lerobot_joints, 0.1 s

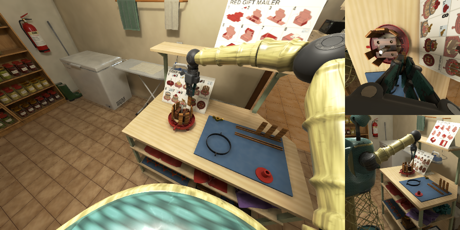R joints 114 4 61 74 121 73 -4, 824 151 250, 1 -1 -100, 88 -47 1, 7. Torso joints 710. Base. Camera 128 29 712, 68 24 -70, 34 -94 0
{"j1.pos": 113.8, "j2.pos": 4.3, "j3.pos": 61.0, "j4.pos": 73.9, "j5.pos": 121.1, "j6.pos": 73.5, "j7.pos": -3.5, "grip.pos": 7, "t1.pos": 710.1, "forward.pos": 0.0, "left.pos": 0.0, "turn_left.pos": 0.0}

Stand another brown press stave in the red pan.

{"j1.pos": 111.2, "j2.pos": 3.8, "j3.pos": 59.9, "j4.pos": 74.4, "j5.pos": 119.1, "j6.pos": 70.5, "j7.pos": -3.3, "grip.pos": 0, "t1.pos": 710.1, "forward.pos": 0.0, "left.pos": 0.0, "turn_left.pos": 0.0}
